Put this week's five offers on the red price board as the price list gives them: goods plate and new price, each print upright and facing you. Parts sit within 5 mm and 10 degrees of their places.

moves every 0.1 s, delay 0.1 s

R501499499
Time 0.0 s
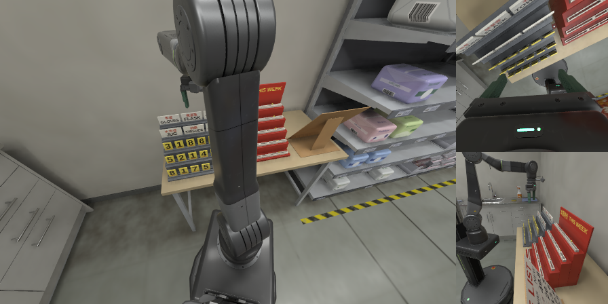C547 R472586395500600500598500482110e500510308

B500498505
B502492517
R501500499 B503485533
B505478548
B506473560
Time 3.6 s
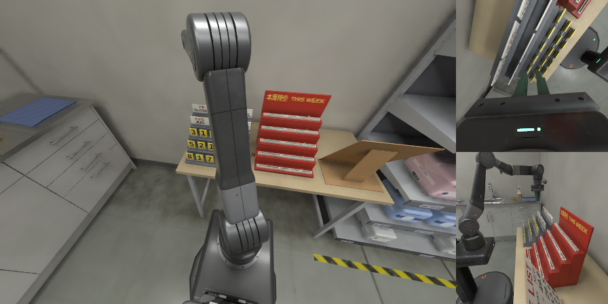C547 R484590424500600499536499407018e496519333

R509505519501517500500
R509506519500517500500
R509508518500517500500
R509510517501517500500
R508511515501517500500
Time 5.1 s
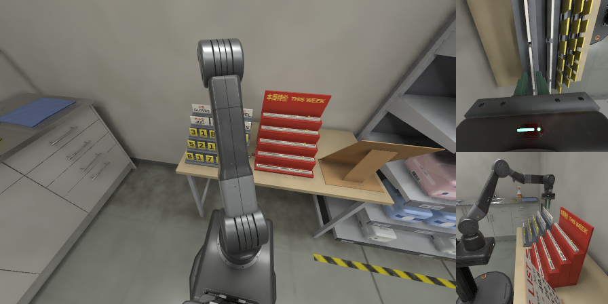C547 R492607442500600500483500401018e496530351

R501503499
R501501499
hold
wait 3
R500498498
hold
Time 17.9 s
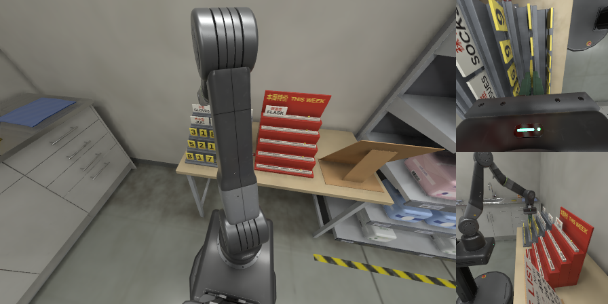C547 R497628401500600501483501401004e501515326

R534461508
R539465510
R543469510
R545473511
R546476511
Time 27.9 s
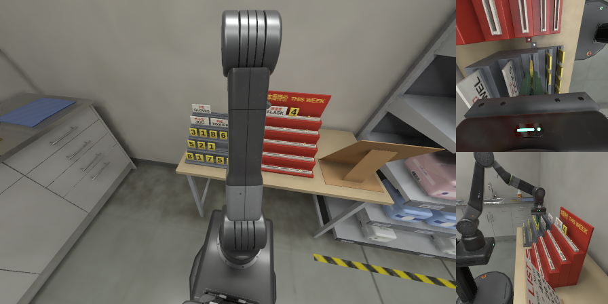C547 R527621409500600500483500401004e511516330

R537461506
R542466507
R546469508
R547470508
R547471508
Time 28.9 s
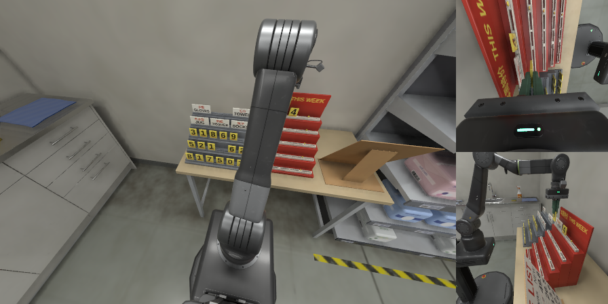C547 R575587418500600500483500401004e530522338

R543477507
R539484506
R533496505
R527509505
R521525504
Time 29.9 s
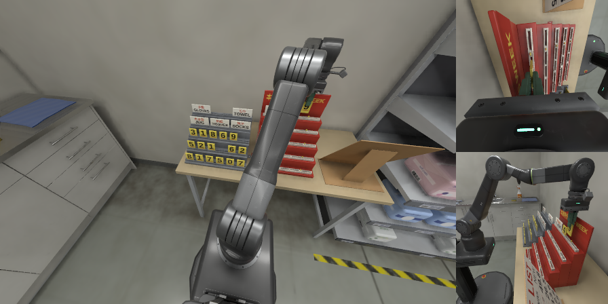C547 R600601423500600500483500401004e544534349

R499508499
hold
hold
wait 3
R498498499
hold
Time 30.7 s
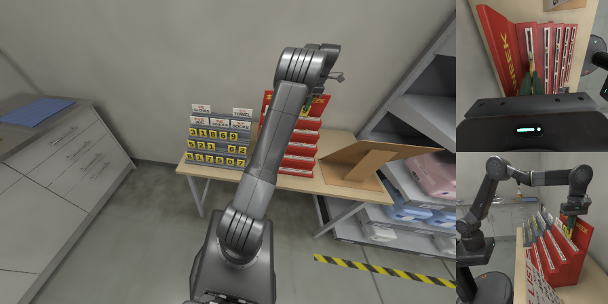C547 R600603423500600500483500401004e544534350

hold
hold
R499500499
R499502500
R499503500
R499504499
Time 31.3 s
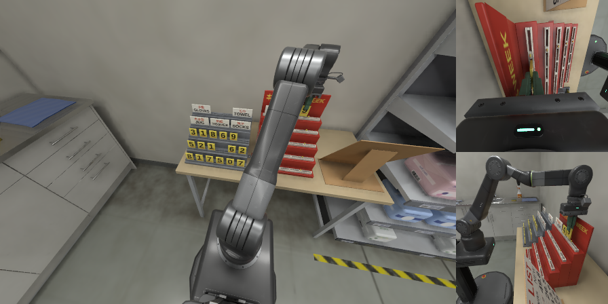C547 R600604423500600500483500401004e544535350

R499505499
R499505499
R499505499
R499505499
R499503499
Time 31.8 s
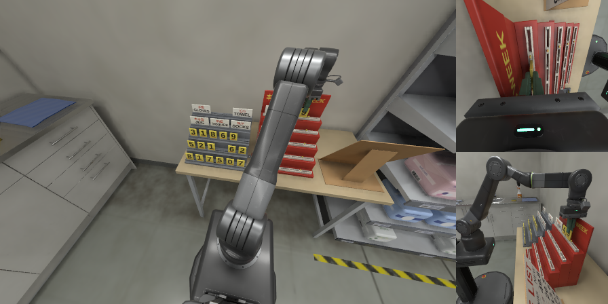C547 R600607423500600500483500401004e544535350

R499502499500500500514
hold
hold
hold
hold
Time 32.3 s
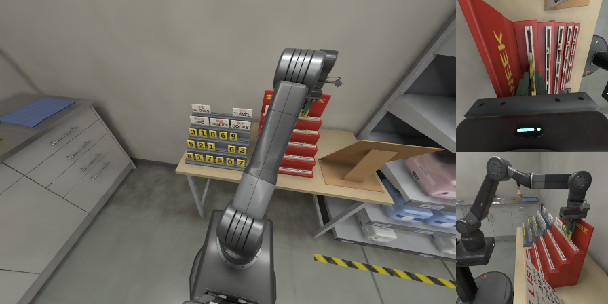C547 R600608423500600500483500401018e544535350

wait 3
R499492499
R498483499
R496473499
R493468499
R484470498
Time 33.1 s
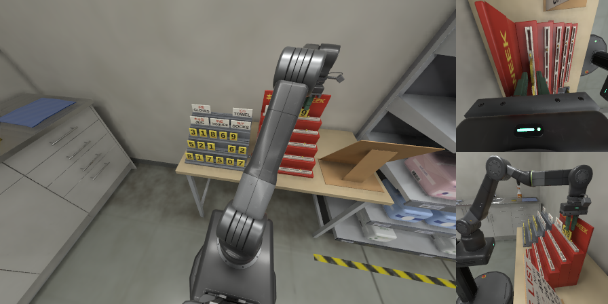C547 R599600423500600500483500401018e543533349

R474476498
R462484497
R454492496
R449499496
R447504496
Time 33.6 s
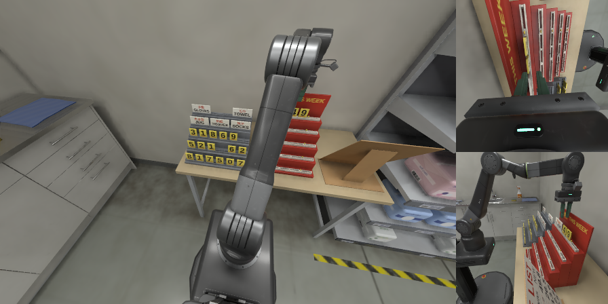C547 R582591422500600500483500401018e532525342

R447508497
R447510497
R448512496
R449513496
R449514496
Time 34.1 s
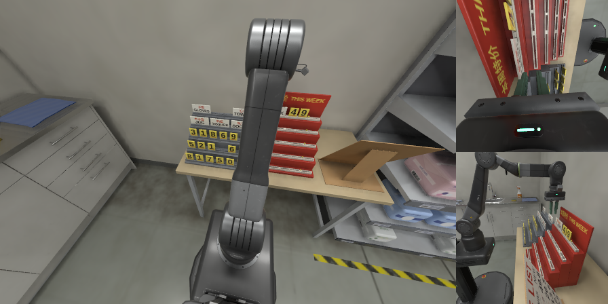C547 R553597421500600500483500401018e520519335

R449516496
R449516496
R449516496
R450516496
R450516496
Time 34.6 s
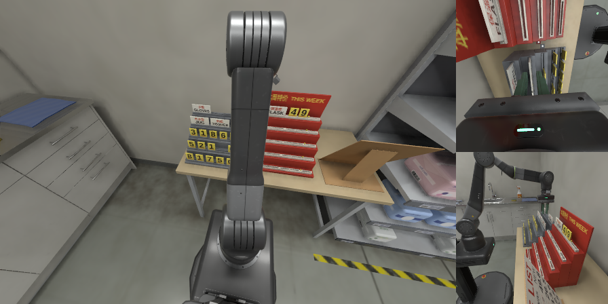C547 R526606419500600500483500401018e510517332

R450517496
R451518496
R451519496
R452520496
R454522497
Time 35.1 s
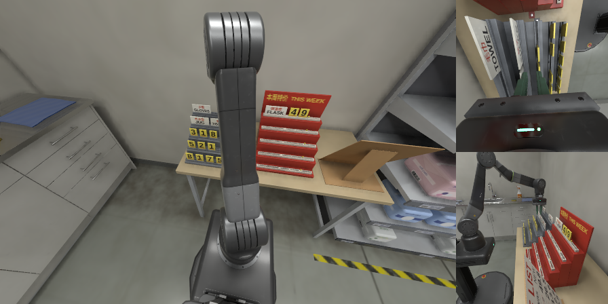C547 R499616417500600500483500401018e500519334

R458523497
R466523497
R476521497
R486517498
R494513498
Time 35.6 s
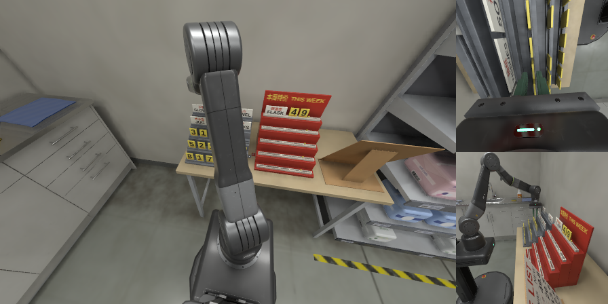C547 R481628416500600500483500401018e492522338

R499507498
hold
hold
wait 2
R501499499
R502499499
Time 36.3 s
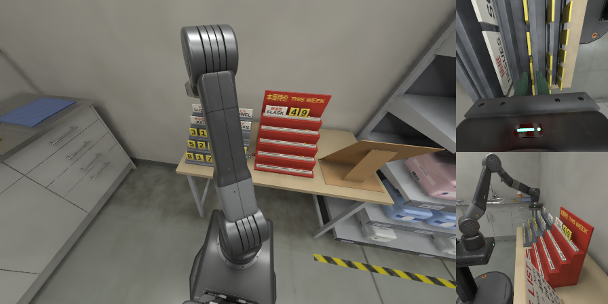C547 R480631416500600500483500401018e492523339

hold
hold
hold
R501506499
R501514499
R501517498
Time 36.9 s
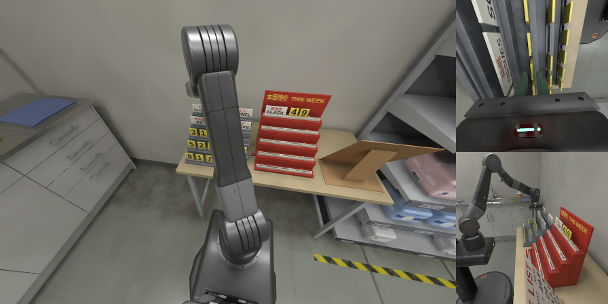C547 R480633416500600500483500401018e491524340

R501514499500500500482
R501509499
R501504499
hold
hold
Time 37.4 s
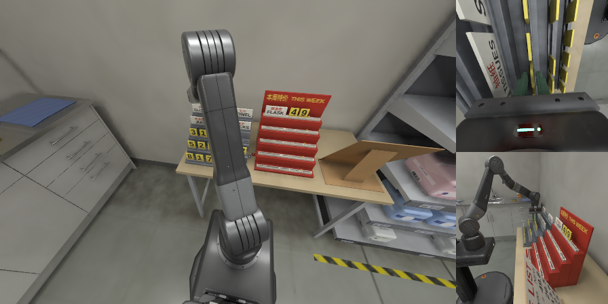C547 R480639416500600500483500401010e491525342

hold
hold
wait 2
R500492498
R501482498
R502469499
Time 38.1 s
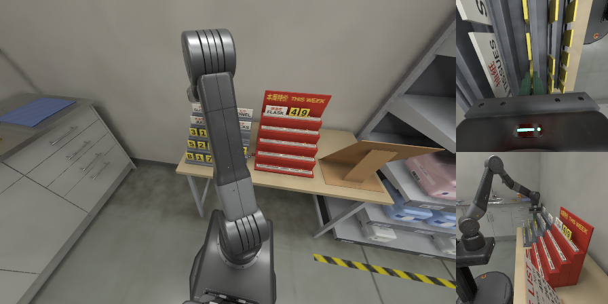C547 R480635416500600500483500401004e491524340

R505460499
R512456499
R520458498
R530465496
R539472494
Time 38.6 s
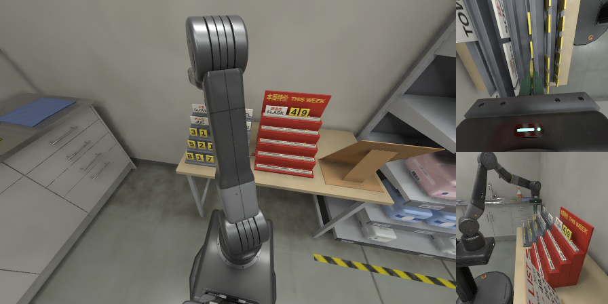C547 R488614416500600500483500401004e498518331

R546478493
R550482492
R551483491
R551483492
R551483494
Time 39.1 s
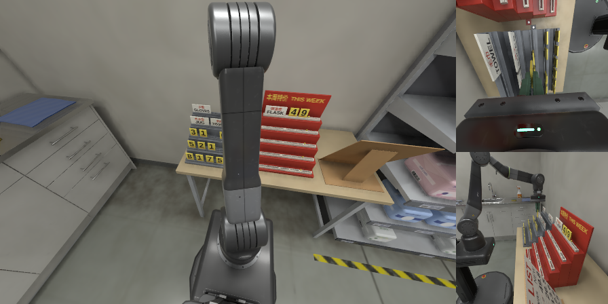C547 R514604412499600500483500401004e507514325

R551483495
R551484496
R551484497
R551483499
R551483499
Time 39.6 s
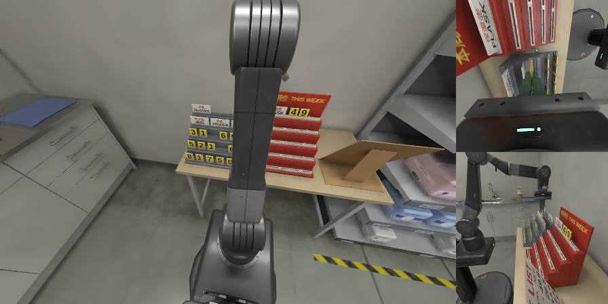C547 R542595411500600500483500401004e516514325

R551484500
R550484502
R550484503
R550484504
R550484505
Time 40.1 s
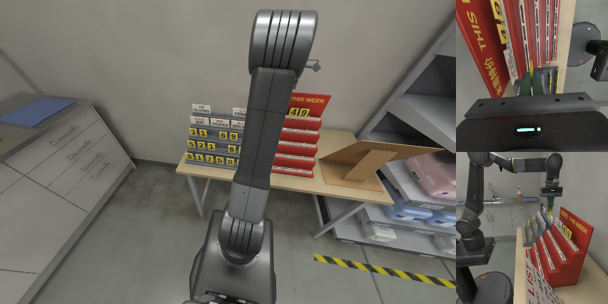C547 R570587413500600500483500401004e526518332

R550484506
R550485507
R550487508
R549493509
R547499509
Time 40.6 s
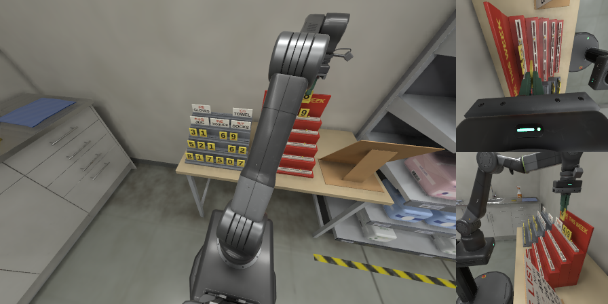C547 R597580417500600500483500401004e541529344

R542508507
R535517505
R526527502
R519534501
R511535500
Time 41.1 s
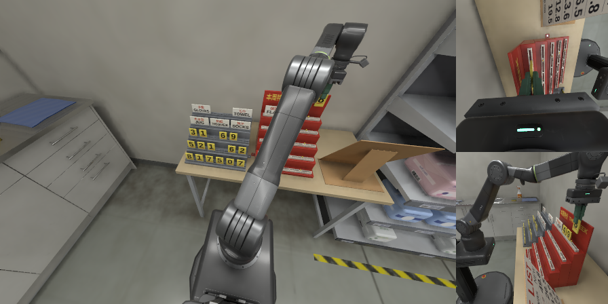C547 R615592420500600500483499401004e553540352

R504532500
R500524499
R499515499
R499506499
hold
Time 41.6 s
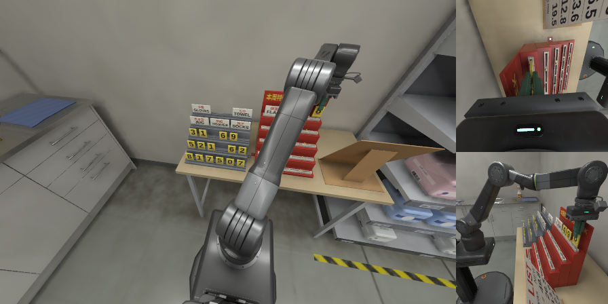C547 R616603420500600500483500401004e553541352

R499499499
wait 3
R497499500
hold
hold
R498499499
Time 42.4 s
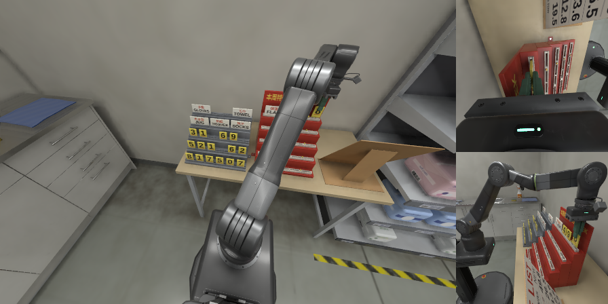C547 R616603420500600500483500401004e553541352

hold
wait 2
R499501500
R499503500
R498505499
R498505499
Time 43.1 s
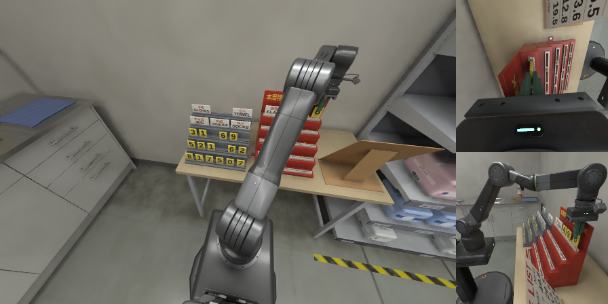C547 R616605420500600500483500401004e553541352

R499504499
R499504499
R499504499
R499503499
R498502499500500500514
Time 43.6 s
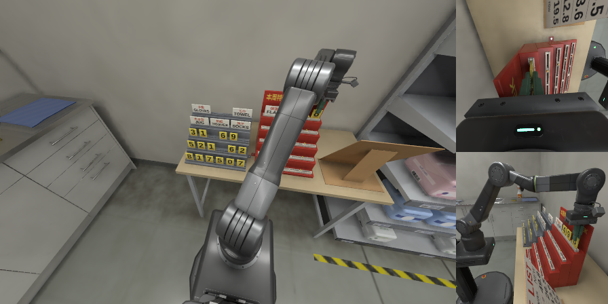C547 R616608420500600500483500401004e553541352

hold
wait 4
R499499499
hold
hold
R499491499
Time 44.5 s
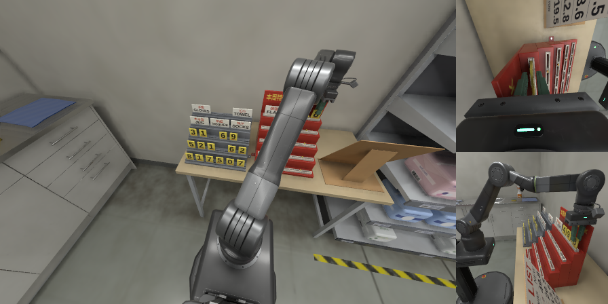C547 R616608420500600500483500401018e553541352

R499482499
R497472499
R493466500
R485466501
R476471501
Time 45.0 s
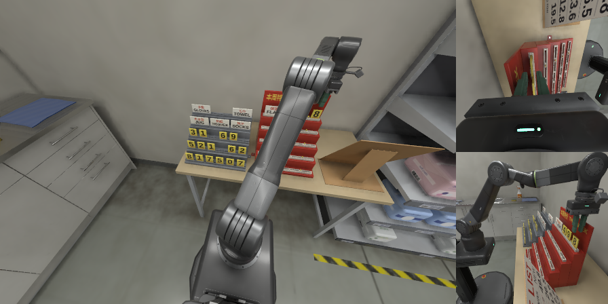C547 R613594421500600500483500401018e551539351

R465476502
R456480502
R449487503
R447492504
R446496504
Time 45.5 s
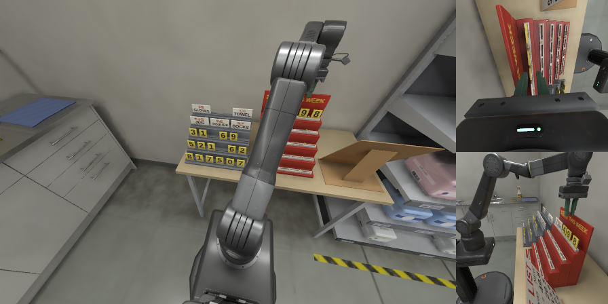C547 R590585423500600500483500401018e538529346

R446499503
R446502503
R446504504
R446505504
R447506504
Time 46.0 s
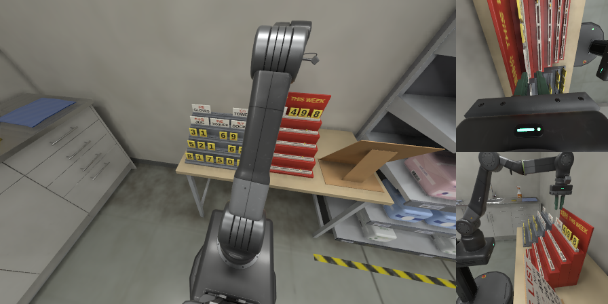C547 R561587425500600500483500401018e524523340

R447507503
R447508503
R447509503
R448509504
R448509504
